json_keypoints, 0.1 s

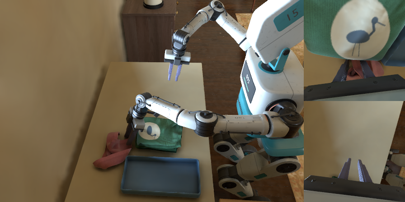R 482 -174 903, 14 0 -99, -99 2 -14, 28. L 707 146 768, 37 20 -91, -33 94 7, 42. Base. Camera 495 862 1790, 7 -69 -72, -100 -6 -5
{"right": {"points": [465.1, -173.6, 1021.4, 505.7, -174.3, 906.0, 458.4, -173.4, 899.2]}, "left": {"points": [663.3, 123.0, 876.8, 697.1, 175.7, 769.9, 717.4, 117.3, 765.5]}, "base": [0.0, 0.0, 0.000]}

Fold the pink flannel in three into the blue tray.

{"right": {"points": [465.5, -173.3, 1021.4, 506.1, -174.0, 905.9, 458.8, -173.0, 899.2]}, "left": {"points": [664.1, 123.5, 873.7, 698.3, 175.0, 766.7, 717.7, 119.5, 762.4]}, "base": [0.2, 0.0, 0.000]}
